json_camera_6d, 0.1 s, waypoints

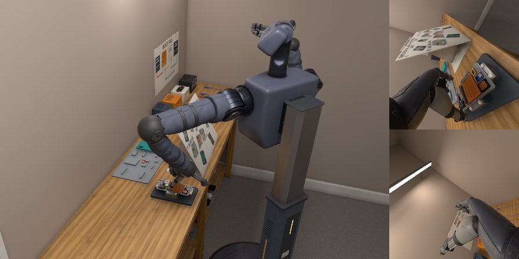R 312 -528 1950, -98 -18 1, 11 -54 84, 96, tips 15 -12 123, 21 106 124, 4 106 125, -13 107 122, -28 104 102. L -101 233 1704, -55 62 56, -24 52 -82, 64, tips 15 7 124, 15 -100 126, 7 -44 75, -10 -40 66, -21 -39 60. Base. Camera 1135, 4 -87 -50
{"right": {"position": [0.312, -0.528, 1.950], "rotation": [0.140, -0.826, -0.546, 0.109, -0.536, 0.837], "gripper": 0.096, "thumb": [0.015, -0.012, 0.123], "index": [0.021, 0.106, 0.124], "middle": [0.004, 0.106, 0.125], "ring": [-0.013, 0.107, 0.122], "little": [-0.028, 0.104, 0.102]}, "left": {"position": [-0.101, 0.233, 1.704], "rotation": [0.800, 0.584, 0.140, -0.238, 0.522, -0.819], "gripper": 0.064, "thumb": [0.015, 0.007, 0.124], "index": [0.015, -0.100, 0.126], "middle": [0.007, -0.044, 0.075], "ring": [-0.010, -0.040, 0.066], "little": [-0.021, -0.039, 0.060]}, "base": [0.000, 0.000, 0.000]}

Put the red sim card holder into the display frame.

{"right": {"position": [0.312, -0.528, 1.950], "rotation": [0.140, -0.826, -0.546, 0.109, -0.536, 0.837], "gripper": 0.096, "thumb": [0.015, -0.012, 0.123], "index": [0.021, 0.106, 0.124], "middle": [0.004, 0.106, 0.125], "ring": [-0.013, 0.107, 0.122], "little": [-0.028, 0.104, 0.102]}, "left": {"position": [-0.134, 0.219, 1.714], "rotation": [0.879, 0.401, 0.260, -0.046, 0.613, -0.789], "gripper": 0.044, "thumb": [0.015, -0.008, 0.118], "index": [0.015, -0.087, 0.121], "middle": [0.007, -0.044, 0.075], "ring": [-0.010, -0.040, 0.066], "little": [-0.021, -0.039, 0.060]}, "base": [-0.001, 0.000, 0.000]}
